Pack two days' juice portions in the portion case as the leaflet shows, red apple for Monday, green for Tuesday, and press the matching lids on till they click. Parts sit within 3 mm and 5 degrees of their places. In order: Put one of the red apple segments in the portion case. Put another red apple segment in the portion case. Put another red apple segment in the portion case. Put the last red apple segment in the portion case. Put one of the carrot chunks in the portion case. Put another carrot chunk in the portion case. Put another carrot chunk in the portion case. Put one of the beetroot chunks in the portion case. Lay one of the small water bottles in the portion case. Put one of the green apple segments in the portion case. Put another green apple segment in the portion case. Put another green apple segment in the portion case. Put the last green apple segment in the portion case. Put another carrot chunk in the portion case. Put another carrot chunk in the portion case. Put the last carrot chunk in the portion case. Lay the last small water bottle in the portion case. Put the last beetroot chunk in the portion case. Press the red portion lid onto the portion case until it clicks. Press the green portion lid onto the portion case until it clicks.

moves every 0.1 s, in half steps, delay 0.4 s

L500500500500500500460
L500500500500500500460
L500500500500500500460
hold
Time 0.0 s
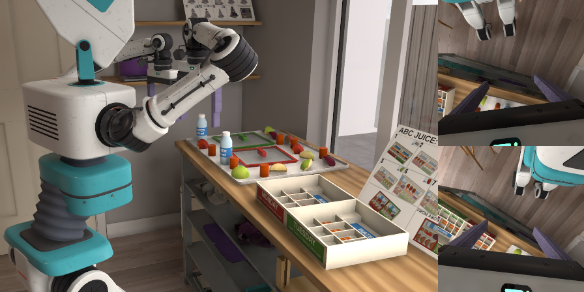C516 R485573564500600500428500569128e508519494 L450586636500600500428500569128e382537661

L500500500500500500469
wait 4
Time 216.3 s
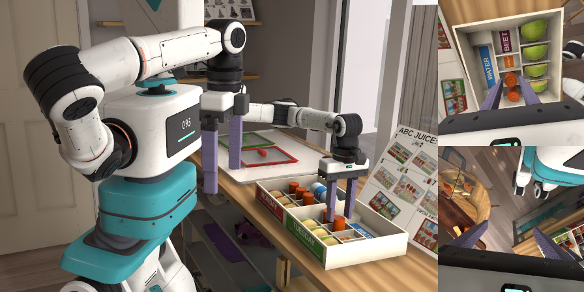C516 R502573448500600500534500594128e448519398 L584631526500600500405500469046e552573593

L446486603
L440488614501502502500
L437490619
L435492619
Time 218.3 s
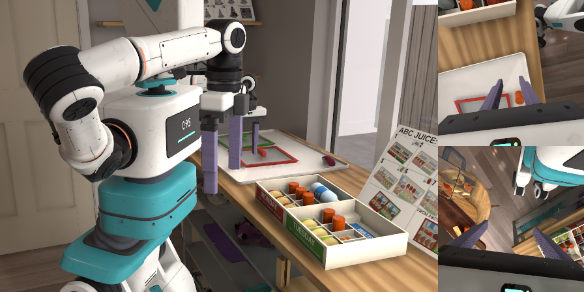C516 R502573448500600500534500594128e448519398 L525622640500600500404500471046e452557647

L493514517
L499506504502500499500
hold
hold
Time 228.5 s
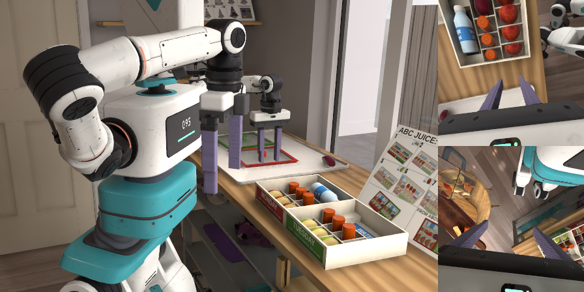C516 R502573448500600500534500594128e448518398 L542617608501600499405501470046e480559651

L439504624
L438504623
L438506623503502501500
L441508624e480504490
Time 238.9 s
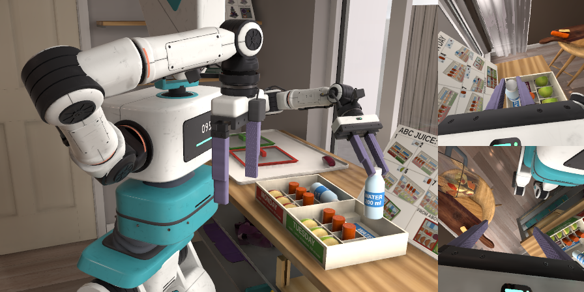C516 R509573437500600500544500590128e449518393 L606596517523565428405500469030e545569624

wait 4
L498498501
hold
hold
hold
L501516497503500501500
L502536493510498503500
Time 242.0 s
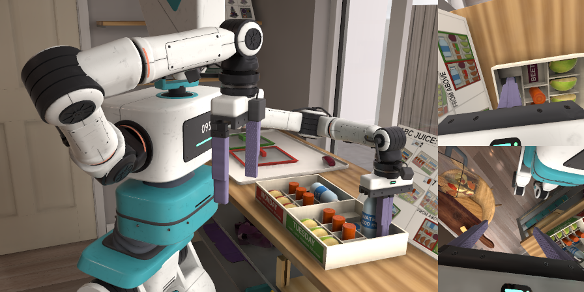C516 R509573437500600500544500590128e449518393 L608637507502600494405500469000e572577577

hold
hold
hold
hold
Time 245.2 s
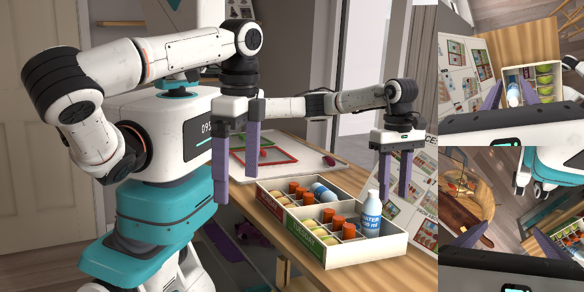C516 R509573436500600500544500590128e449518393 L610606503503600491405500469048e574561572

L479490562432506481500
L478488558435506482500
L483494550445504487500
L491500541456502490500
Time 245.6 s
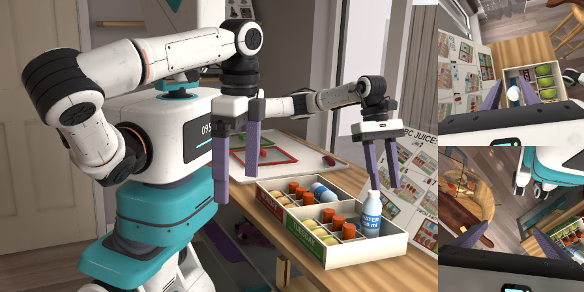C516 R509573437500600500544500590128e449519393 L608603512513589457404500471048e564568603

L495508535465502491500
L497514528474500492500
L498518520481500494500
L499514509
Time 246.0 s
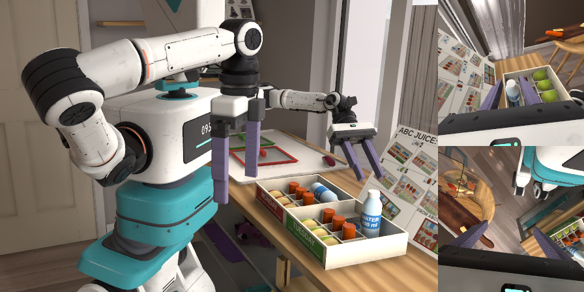C516 R509573437500600500544500590128e449519393 L603601524520561423403500475048e536565631

L499506503
L497502499
hold
L499500498
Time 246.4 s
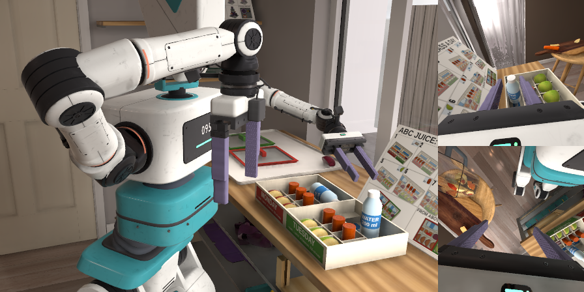C516 R509573437500600500544500590128e449519393 L602604531523538411403500475048e528560635

hold
hold
hold
L502506489498498501500
L506512475498494501500
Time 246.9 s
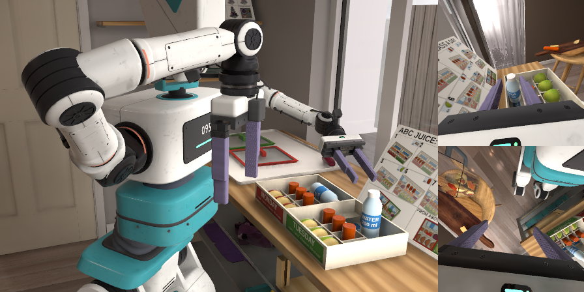C516 R509573437500600500544500590128e449519393 L602605532523538410403500475048e528561635

L511518458
L515522446
L517522450
L514518459
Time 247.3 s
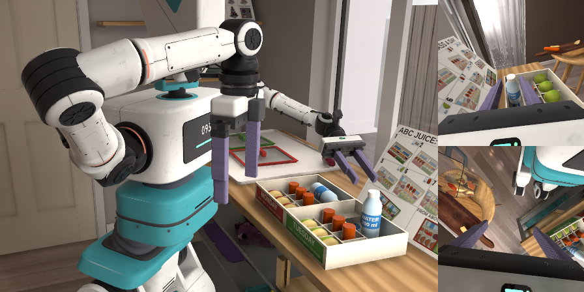C516 R509573437500600500544500590128e449519393 L603606530524537410403500474048e529561635

L507512472
L503506484
hold
hold
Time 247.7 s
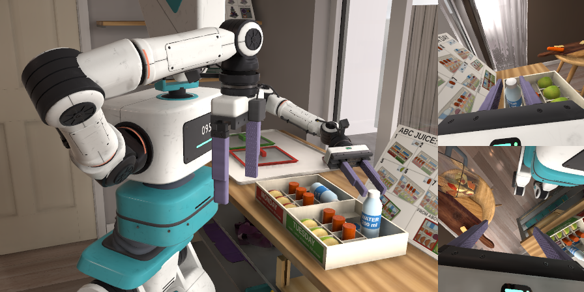C516 R509573436500600500544500590128e449519393 L606611519525537411404500473048e536567631

hold
hold
L500500500500500500460
L500500500500500500460
L500500500500500500460
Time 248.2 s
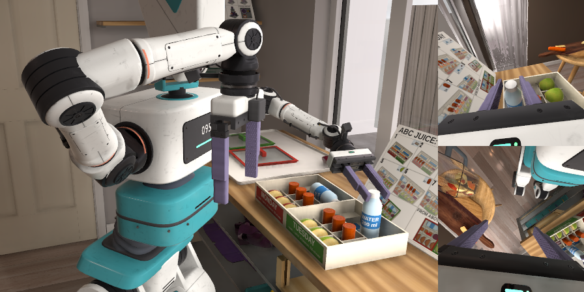C516 R509573437500600500544500590128e449519393 L606612516525537411404500473048e539569629

hold
L500500500500500500461
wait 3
L500494500
L500482500
L500456500
L500434500
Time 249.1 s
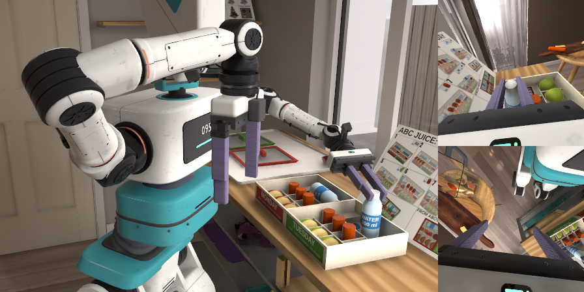C516 R509573437500600500544500590128e449519393 L606612516525537411404500473030e539569629

L500426500
L500430500500500500500
L499452498504500501500
L499478496511500502500
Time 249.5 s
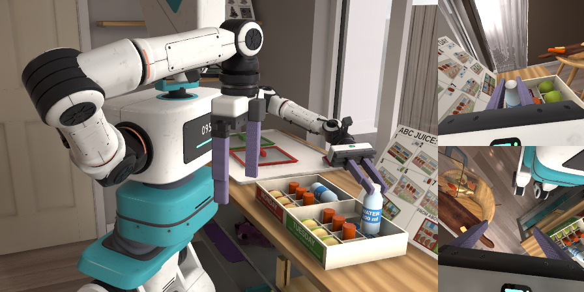C516 R509573437500600500544500590128e449519393 L606607516525537411404500473030e538568630

L497498497527498505500
L497508499542494511500
L500512500553490513500e564500453
L503512503558488514500
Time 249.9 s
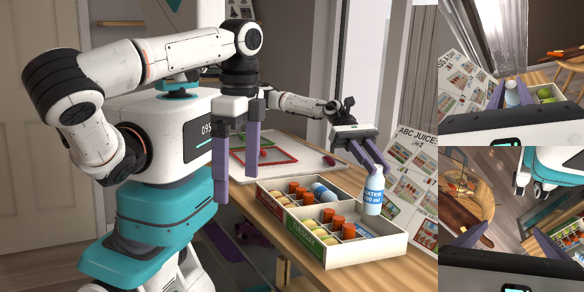C516 R509573437500600500544500590128e449519393 L606593516525540412404500473030e537566630

L501512504553490513500
L499516504544492512500
L499514503529496509500
L499512503514498504500
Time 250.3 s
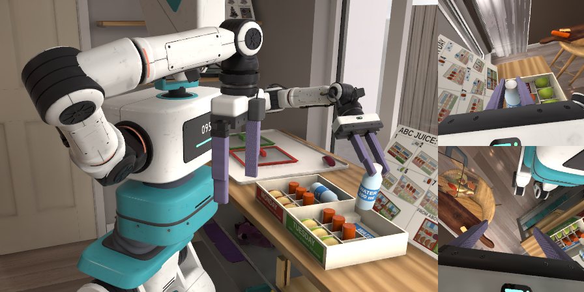C516 R509572437500600500544500590128e449519393 L606595516524570432405502469030e547567624

L499510503
L498506501503500501500
hold
hold
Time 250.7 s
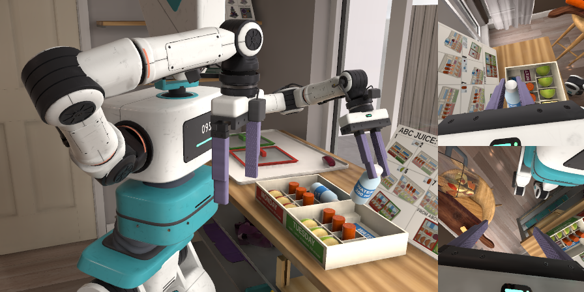C516 R509573436500600500544500590128e449519393 L606598516521587455406504465030e560565610

hold
L498506501
L498518501
L498530501
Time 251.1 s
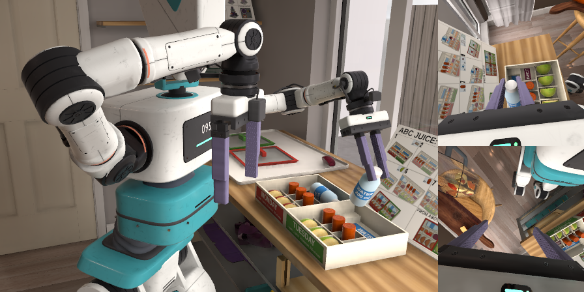C516 R509573436500600500544500590128e449519393 L606599517520588458407505465030e560565609

L497538503
L497546503
L498546501503500501500
L499540498505500502500
L501532496505500502500
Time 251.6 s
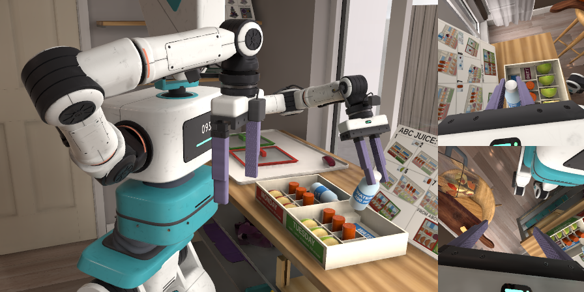C516 R509573437500600500544500590128e449519393 L606603517520588458407505465030e560566610

L504526492510500503500
L504522488514500504500
L506518481519500506500
L507518478524500509500
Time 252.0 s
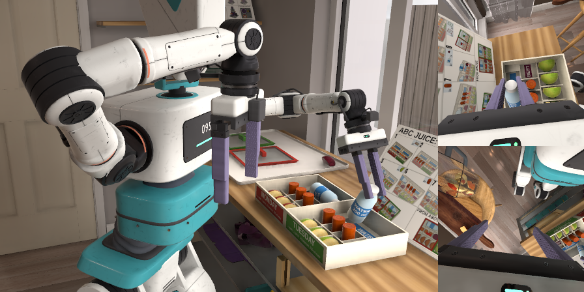C516 R509573437500600500544500590128e449519393 L605613517520589459406504465030e559569610

L507526477529500509500
L507532477530500509500
L505536484533500510500
L503540490533500510500
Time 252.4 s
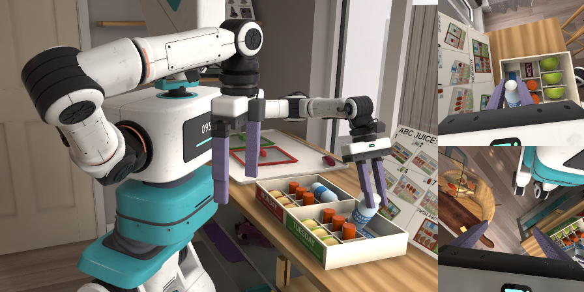C516 R509573437500600500544500590128e449519393 L606618514516593468406505466030e564570602

L501544497531500511500
L501544502533500510500
L501540502530500509500
L501536502528500507500
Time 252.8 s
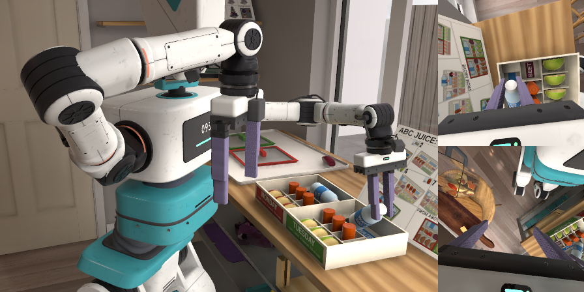C516 R509573436500600500544500590128e449518393 L608624509509599491406506467030e572569583

L499534503526500508500
L499532503521500506500
L500524500514500504500
L500514500510500503500
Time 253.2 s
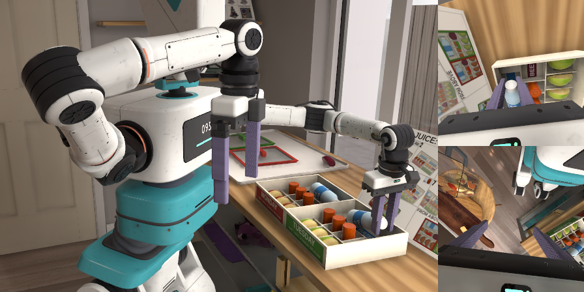C516 R509573436500600500544500590128e449519393 L608633508501599516405506469030e574570565

L500506500
hold
hold
hold
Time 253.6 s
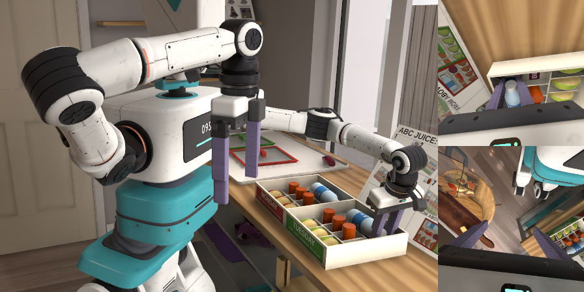C516 R509573436500600500544500590128e449519393 L608640509496594533405507470030e573572552

L502500499499498498500
hold
hold
hold
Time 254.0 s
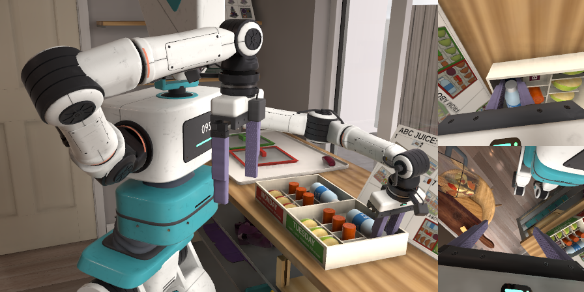C516 R509573437500600500544500590128e449519393 L608641509496594534405507470030e573572550

hold
hold
L501498497
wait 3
L500498500500500500510
L500500500500500500505
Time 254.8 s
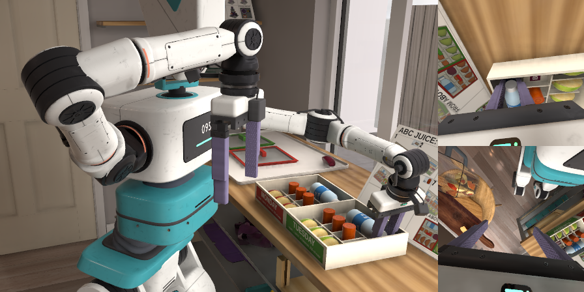C516 R509573437500600500544500590128e449519393 L608641509496594534405507469030e573572550

hold
hold
hold
hold
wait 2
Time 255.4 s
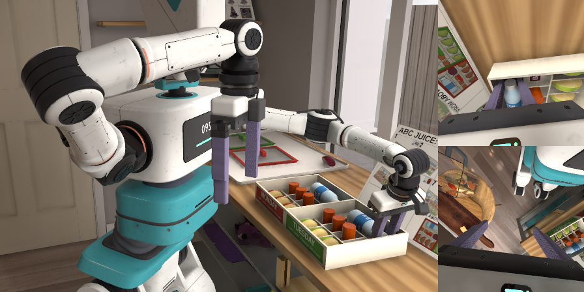C516 R509573437500600500544500590128e449519393 L608641509496594534405507469035e573572550

hold
L499492498
L500478494
L500452483e498468488
L503432478e498448475
Re500500500 L501430485e499440484
L500438500e497442503
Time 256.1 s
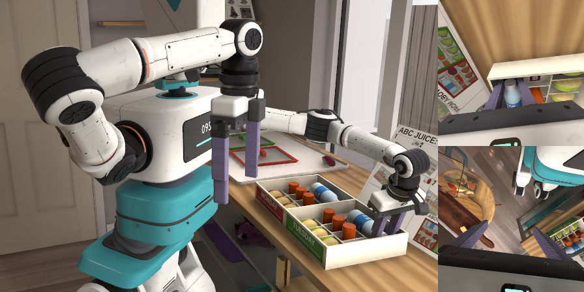C516 R509573437500600500544500590128e449519393 L608640508496594534405507469035e573572550

L494456521499502498500e503454533
L488474544499502496500e507462563
L480486577498502494500e505464602
L474486604497502491500e499470632
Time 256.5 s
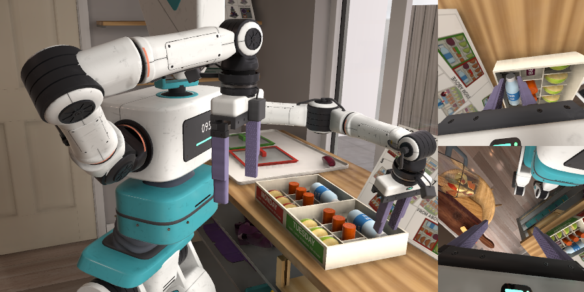C516 R509573436500600500544500590128e449518393 L608629505496594534405507469035e572562546

L470486622497502491500
L472488628497504491500
L475490631497504491500
L478492632496504489500
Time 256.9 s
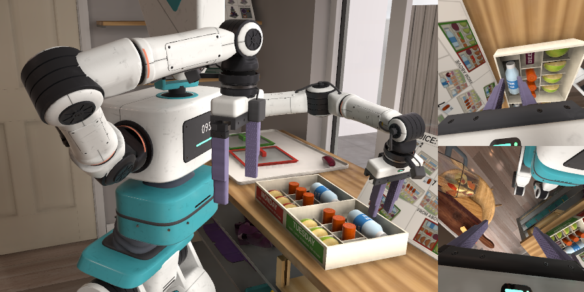C516 R509573436500600500544500590128e449519393 L606620515500594533405510471035e574553560

L483492635498504488500
L487494635498502488500
L491496634499502490500
L493496634499504490500
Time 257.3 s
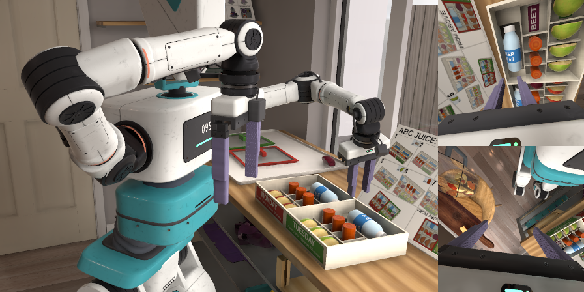C516 R509573436500600500544500590128e449519393 L600618542509595529405518473035e568551593

L495498635498504488500
L500498635496502489500
L504500636496502489500
L506502635498504488500e393544534
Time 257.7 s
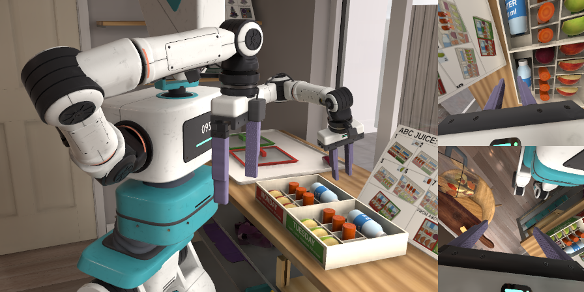C516 R509573437500600500544500590128e449519393 L596617572519595526407526475035e549557621

L508504635498504488500e402540523
L514506633496504489500e422532512
L518506633498504488500e436528505
L519506631498504488500e454522501
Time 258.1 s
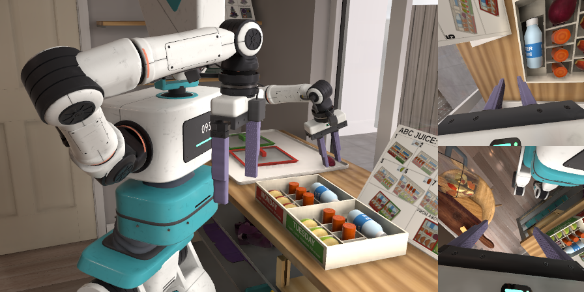C516 R509573437500600500544500590128e449519393 L596616598527594522408532476035e523567637

L523510629496504489500e470516500
L527514628496504489500e489510499
L528522617496502489500e504506499
L528530600499502490500e512504498
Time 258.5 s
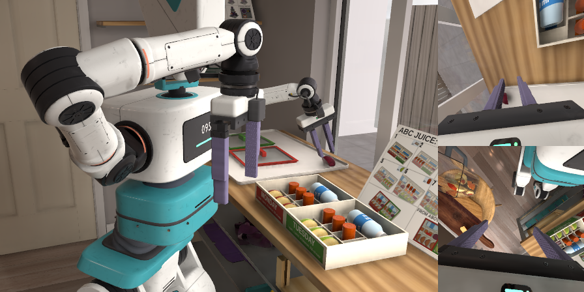C516 R509573437500600500544500590128e449518393 L599617628536592518411539478035e505575640

L521534569499502492500e515502499
L514534540e510504499
L510522516
L505510502
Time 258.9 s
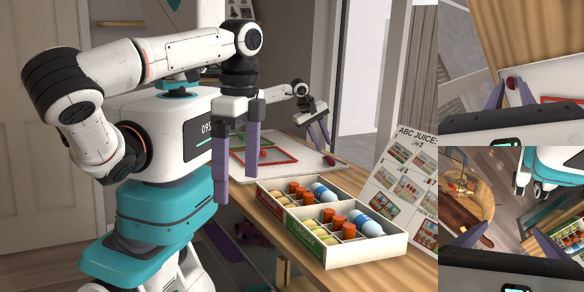C516 R509573437500600500544500590128e449519393 L605621659545588513414547479035e502578640

hold
hold
hold
L502504499500500500506
